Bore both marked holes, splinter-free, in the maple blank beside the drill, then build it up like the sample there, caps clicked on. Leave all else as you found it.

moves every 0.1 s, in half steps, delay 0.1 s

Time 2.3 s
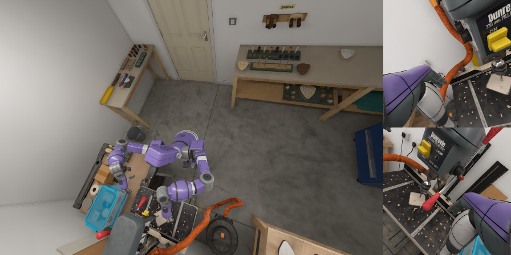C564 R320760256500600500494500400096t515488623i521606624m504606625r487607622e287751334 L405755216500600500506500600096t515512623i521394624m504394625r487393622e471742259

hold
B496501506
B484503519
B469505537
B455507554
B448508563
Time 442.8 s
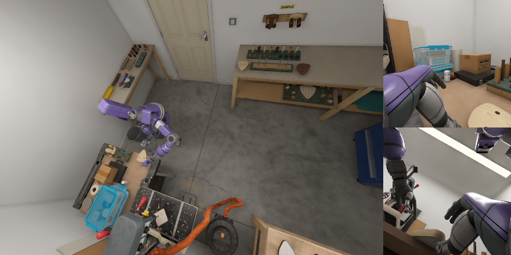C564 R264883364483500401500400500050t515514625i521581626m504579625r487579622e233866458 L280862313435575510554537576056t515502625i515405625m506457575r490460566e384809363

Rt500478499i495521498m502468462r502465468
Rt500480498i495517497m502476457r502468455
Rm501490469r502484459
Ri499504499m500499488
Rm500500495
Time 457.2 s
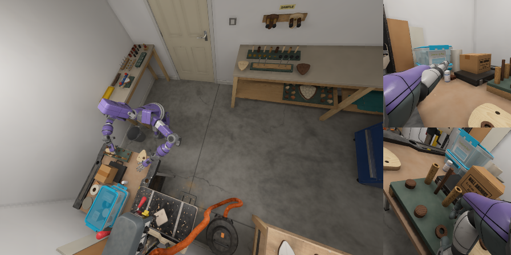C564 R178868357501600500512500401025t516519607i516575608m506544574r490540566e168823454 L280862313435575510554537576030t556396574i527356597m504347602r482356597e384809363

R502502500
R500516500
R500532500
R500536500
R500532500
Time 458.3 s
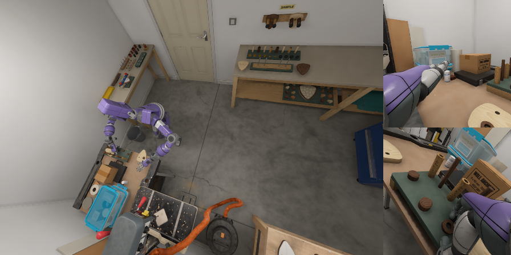C564 R178876357500600500512500401022t516521606i517573608m506544574r490540566e170827455 L280862313435575510554537576030t556396574i527356597m504347602r482356597e384809363

Ri500495500
Rt500501500i500495500
Ri500495500
Rt500502500i500495500
Rt501504500i501495500
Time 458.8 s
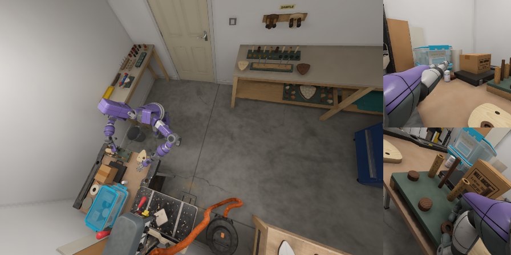C564 R178876357500600500512500401016t517524606i517566608m506544574r490540566e170827455 L280862313435575510554537576030t556396574i527356597m504347602r482356597e384809363

Rt500500501i500499500
Rt500502499i501498498m500500499r500500499
Rt500503499i501496498m500500497r500500497
Rt500504498i501495498
Rt500503499m500500497r500500497
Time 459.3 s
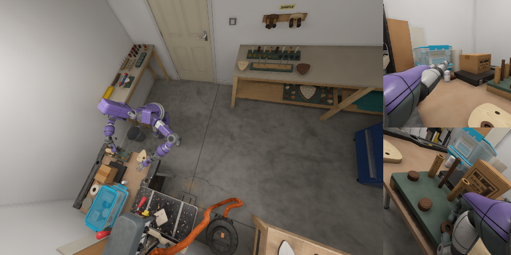C564 R178876357500600500512500401014t517526606i518566608m506544572r490540564e170827455 L280862313435575510554537576030t556396574i527356597m504347602r482356597e384809363

Rm500500497r500500497
Rm500500497
R500500500m500500497r500500497
R500492500
R500480502m500500497r500501498
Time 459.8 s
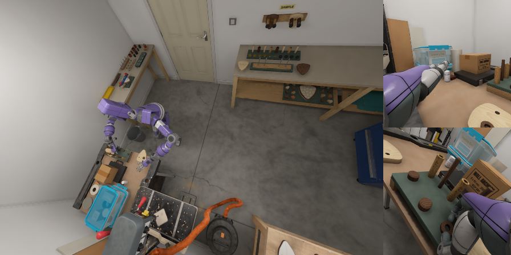C564 R178875357500600500512500401013t518526607i518566608m506544568r490540560e170827455 L280862313435575510554537576030t556396574i527356597m504347602r482356597e384809363

R508466519
R523462532
R554472513m500501499r500501499
R584488482
R601498464500502500500
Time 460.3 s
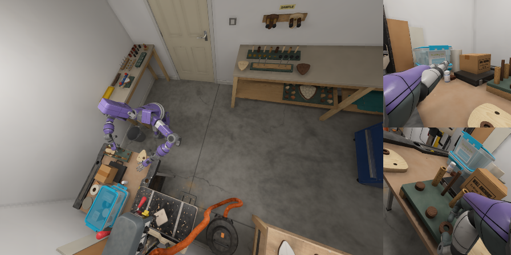C564 R186868360500600500511500401013t518526607i518566608m506544565r490542558e168822458 L280862314435575510554537576030t556396574i527356597m504347602r482356597e384809363

R602498460
R599498458
R601498458
R599498458500502500500
R601498458
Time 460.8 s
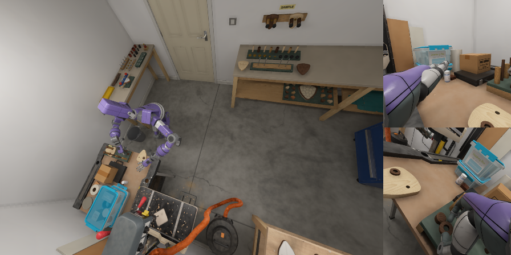C564 R212868349500600500510500401013t518526607i518566608m506545564r490542558e177839441 L280862313435575510554537576030t556396574i527356597m504347602r482356597e384809363

R601498458500502500500
R601500458
R600500460
R596502461500502500500
R577522469
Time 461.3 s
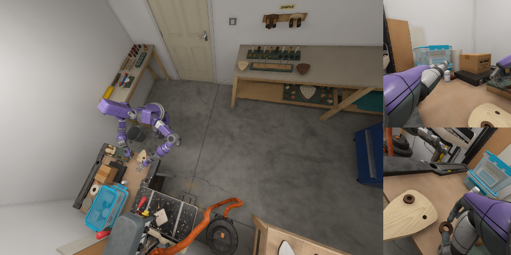C564 R239868338500600500509500400013t518526607i518566608m506545564r490542558e194849420 L280862313435575510554537576030t556396574i527356597m504347602r482356597e384809363

R555542478
R528536490
hold
hold
hold
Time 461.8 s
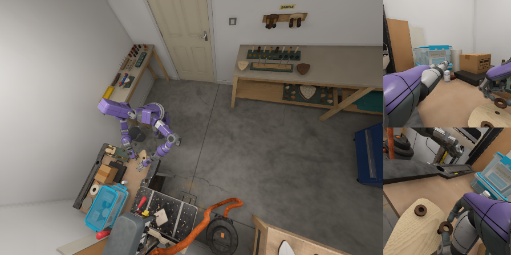C564 R248874334500600500508500400013t518526607i518566608m506545564r490542558e203852414 L280862313435575510554537576030t556396574i527356597m504347602r482356597e384809363

R501520496
R502538491
R503540493
R502528498i500496499
Rt500501500i500499500
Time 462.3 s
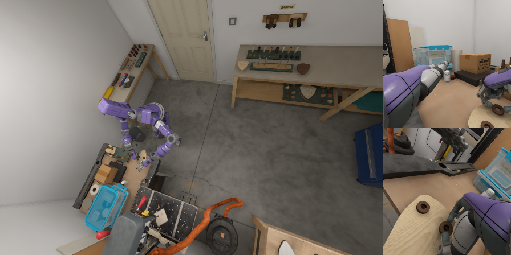C564 R249881333500600500508500400013t518526607i518566608m506545564r490542558e204854416 L280862313435575510554537576030t556396574i527356597m504347602r482356597e384809363

R500504500t500499500i500501500
R498500500t500498500
Rt500497500i500503500
Rt499493500i499507499m500499504r500499503
Rt499495500m500499507r500499505
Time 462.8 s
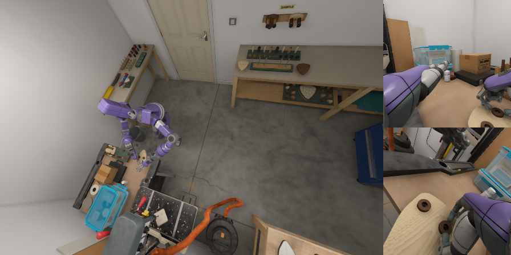C564 R249881333500600500508500400018t517523607i517569608m506545565r490542558e204854416 L280862313435575510554537576030t556396574i527356597m504347602r482356597e384809363

Rm500499507r500499506
R500498500m500500505r500499505
R500480500m500500503
R500460500m500500502r500500502
R502450500
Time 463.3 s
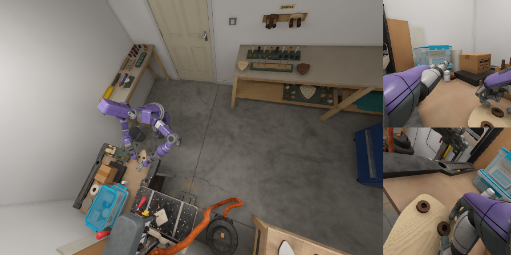C564 R249878333500600500508500400023t517520607i517573607m506544573r490540565e204854416 L280862313435575510554537576030t556396574i527356597m504347602r482356597e384809363

R502452500
R500470500
hold
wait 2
Rt500500501i500501503m500500501
Rt501496508i500508511m499501512
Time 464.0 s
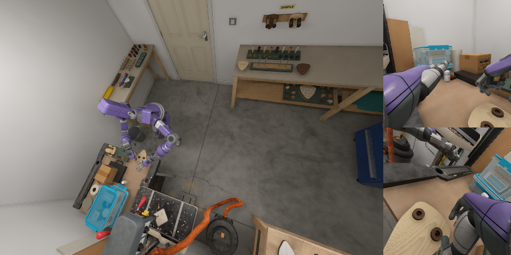C564 R249871333500600500508500400023t517520607i517573608m506543574r490540566e204852412 L280862313435575510554537576030t556396574i527356597m504347602r482356597e384809363

Rt502485516i501520517m499513534
Rt501474515i504527513m499544547
Rt498473508i507522505m501558537
Rt498484501i504509501
Rt497492499i504504499m501526502
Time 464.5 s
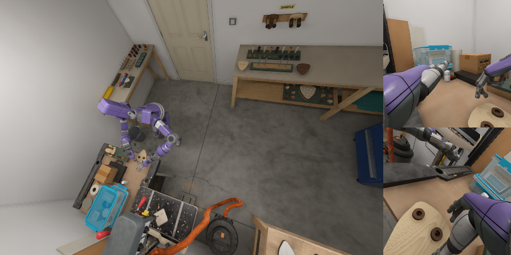C564 R249871333500600500508500400089t517492624i521604625m505590625r490540566e204852412 L280862313435575510554537576030t556396574i527356597m504347602r482356597e384809363

hold
hold
Ri500501500
R500484500t500505501i500490501m500494500
R498454498t500511501i500484501m500488500e491484479
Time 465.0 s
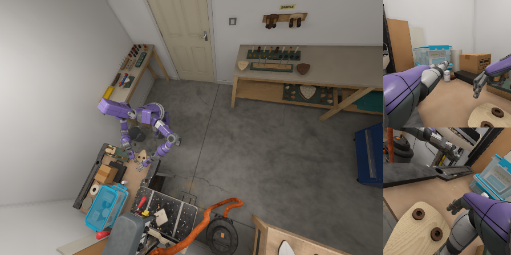C564 R249871333500600500508500400096t515488623i524606624m506606625r490540566e204852412 L280862313435575510554537576030t556396574i527356597m504347602r482356597e384809363

R483434498t500515501i500486501m500488500
R457428499t500513500i500489500m500488500
R433442500t500512500i500488500m500488500
R420458499t500513500i500489500m500488500
R414468498t500514500i500488500m500488500
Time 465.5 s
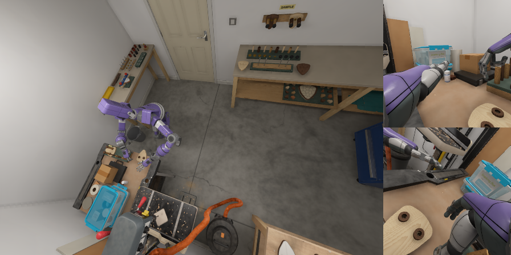C564 R239855333500600500508500400062t515507624i524583625m506587625r490540566e198846408 L280862313435575510554537576030t556396574i527356597m504347602r482356597e384809363

R414474498t500512500i500488500m500488500
R414474498t500510500i500489500m500488500
R412472499t500508500i500494500m500493500
R414472498t500502500i500497500m500495500
R414474498t500503500m500497500
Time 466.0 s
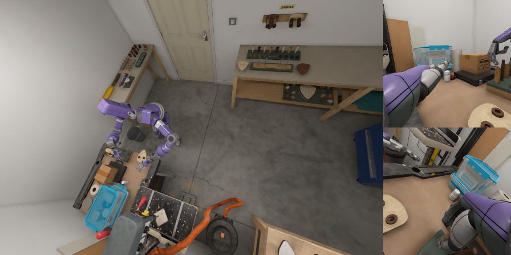C564 R216848333500600500508500400030t515524624i524568626m506570625r490540566e187840413 L280862313435575510554537576030t556396574i527356597m504347602r482356597e384809363

R420476499i500498500
R424476498t501506499i499496499m500497499r500500498
R445482500t500501500i500499500m500499500r500500501
R471490500i500502500r500500501
hold
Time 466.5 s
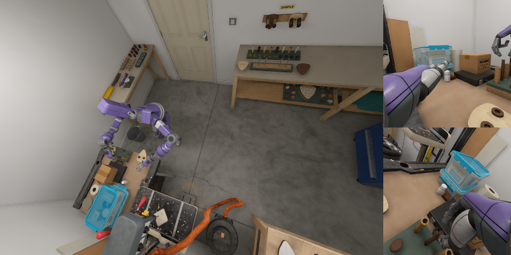C564 R197842333500600500508500400024t515527624i524566625m506567625r490540566e179833417 L280862313435575510554537576030t556396574i527356597m504347602r482356597e384809363

hold
hold
hold
R502502500
hold
hold
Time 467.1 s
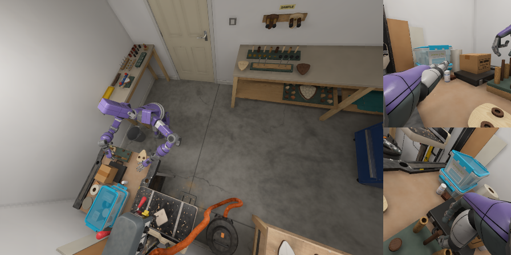C564 R198842332500600500508500400026t515526624i524568625m506567625r490540566e179833417 L280862313435575510554537576030t556396574i527356597m504347602r482356597e384809363

hold
R502520500
R503542497
R502556500
R502560500
R500562500
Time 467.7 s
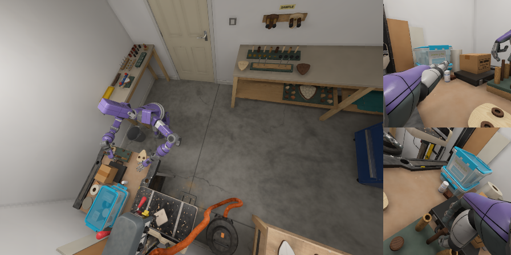C564 R198849332500600500508500400026t515526624i524568625m506567625r490540566e180836420 L280862313435575510554537576030t556396574i527356597m504347602r482356597e384809363

R500562500
R498554500
R500544500
R500524500
R500510500
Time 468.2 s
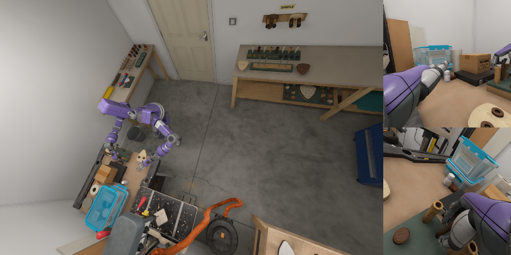C564 R198865332500600500508500400026t515526624i524568625m506567625r490540566e183841425 L280862313435575510554537576030t556396574i527356597m504347602r482356597e384809363

hold
Rt500503500i500497500m500497500
Rt500505500i500495500m500495500
Rt500505500i500495500m500495500
Rt500504500i500495500m500495500
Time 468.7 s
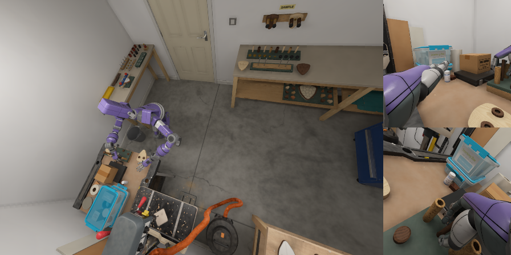C564 R198865332500600500508500400021t515528624i524565625m506565625r490540566e183841425 L280862313435575510554537576030t556396574i527356597m504347602r482356597e384809363

Rt500504500i500495500m500495500
Rt500504500i500495500m500495500
Rt500504500i500495500m500495500
Rt500504500i500495500m500495500
Rt499500500i500494500m500499500
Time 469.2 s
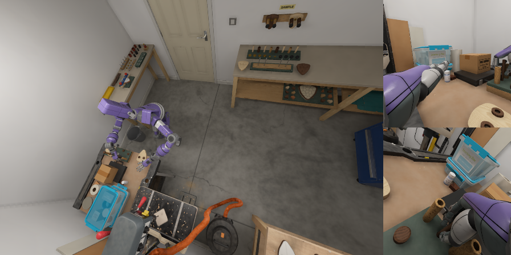C564 R198865332500600500508500400008t515534625i524558626m506558626r490540566e183841425 L280862313435575510554537576030t556396574i527356597m504347602r482356597e384809363

Ri500494500
Rt500505498i499499499m500497498r500500499
Rt501509498i499499499m500495498r500500497
Rt501507498i499501499m500496498
Ri500499499r500500497
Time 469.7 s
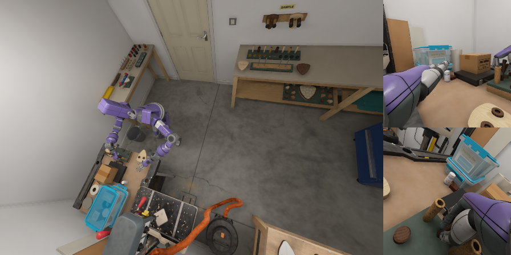C564 R198865332500600500508500400004t515535624i523553625m506557626r490540565e183841425 L280862313435575510554537576030t556396574i527356597m504347602r482356597e384809363

Ri500498499r500500497
Rt500505499
hold
R500494500r500501498
R500470502
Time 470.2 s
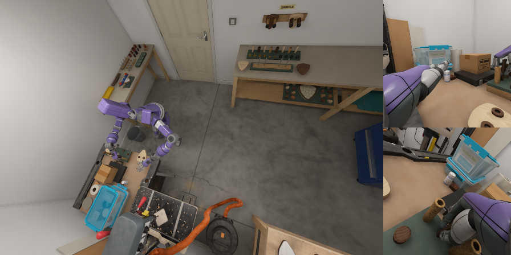C564 R198865332500600500508500400004t516536624i524554625m506557626r490540561e183841425 L280862313435575510554537576030t556396574i527356597m504347602r482356597e384809363

R503442505
R514422519
R534418534
R567448524
R597490504t500507498m500495498
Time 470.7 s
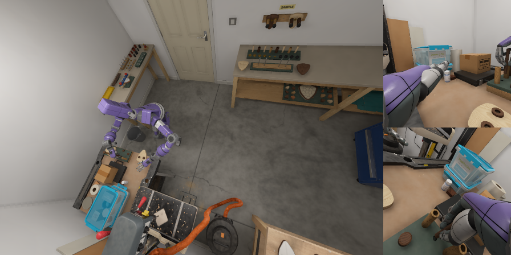C564 R202850336500600500508500400004t516536625i524554625m506557626r490541559e180838423 L280862313435575510554537576030t556396574i527356597m504347602r482356597e384809363

R614512490i499498499r500500499
R616518487t500508498r500501499
R614520488m500494498r500501498
R614520488
R614520488
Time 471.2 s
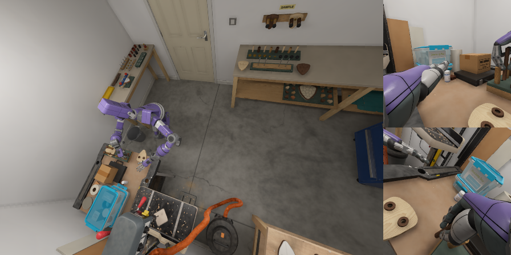C564 R229852335500600500508500400004t516536625i524554625m506557626r490542558e192843411 L280862313435575510554537576030t556396574i527356597m504347602r482356597e384809363

R612518488
R614518488t500506498m499495498
R610522488i500499500e568510463
R586540492r500500501e538502477
R560554493e515504493
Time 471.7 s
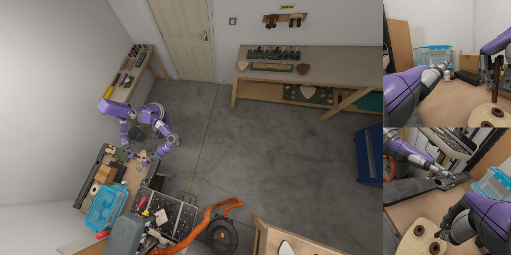C564 R259857332500600500508501400004t516536625i524554625m506557626r490542557e210847400 L281862313435575510554537576030t556396574i527356597m504347602r482356597e384809363

R530538496t499506498i499498499
R510516500t499507498i499497499m500494497
Rt499505499i500498500m500495498
Ri500499500r500499501
hold
